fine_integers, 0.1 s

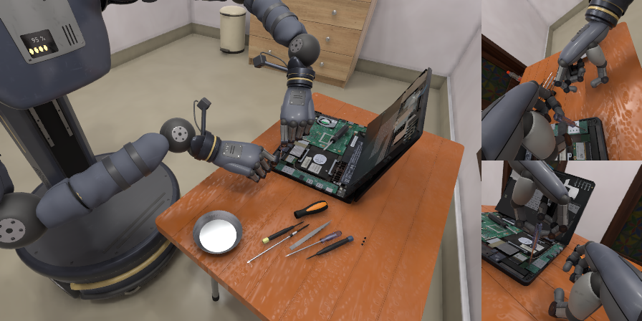R 519 149 544, 29 44 -85, 91 14 38, 17, tips 17 25 106, 17 69 107, 6 44 74, -10 40 66, -21 40 59. L 548 223 589, 4 -5 -100, -33 94 -6, 1, tips 17 -34 107, 19 -55 108, 6 -45 63, -10 -43 56, -22 -42 51. Camera 690 -290 1003, -34 65 -68, 87 49 3
51908,14943,54442,-18432,-23392,-8410,1696,1681,2453,10631,1696,6938,10744,637,4359,7406,-990,4016,6614,-2138,3959,5940,54761,22258,58859,-5179,30682,-815,94,1720,-3419,10679,1907,-5484,10839,648,-4541,6259,-994,-4289,5591,-2183,-4174,5077

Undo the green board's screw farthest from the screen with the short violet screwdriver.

51928,14968,54393,-18436,-23388,-8394,1738,1688,2406,10714,1672,6938,10736,639,4357,7367,-998,4042,6537,-2113,3970,5945,54659,22355,58549,-9101,29704,-824,0,2031,-5649,9283,2328,-3367,9142,650,-4539,6267,-1035,-4339,5547,-2213,-4163,5086
